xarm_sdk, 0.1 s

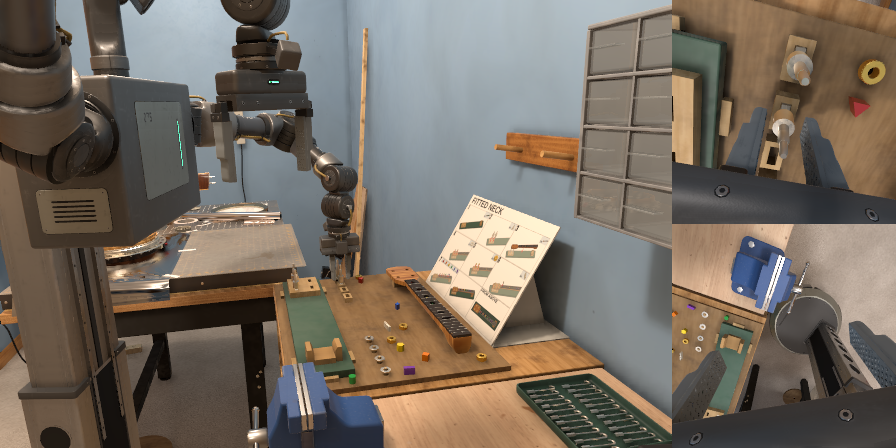R 381 -280 1342, 0 0 -100, -70 -72 0, 110. L 435 446 932, 0 0 -100, 98 21 0, 32. Base. Camera 502 -921 1417, -5 97 -23, 100 4 -4
right.set_servo_cartesian([381.4, -279.6, 1342.3, 179.9, 0.1, -44.3])
right.set_gripper_position(850)
left.set_servo_cartesian([434.9, 445.7, 931.5, 179.9, 0.2, 102.2])
left.set_gripper_position(244)
base.move(0.0, 0.0, 0.0)

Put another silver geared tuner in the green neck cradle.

right.set_servo_cartesian([381.2, -279.8, 1342.3, 179.9, 0.1, -44.3])
left.set_servo_cartesian([434.3, 445.3, 926.2, 179.8, 0.2, 102.2])
base.move(0.1, 0.0, 0.0)
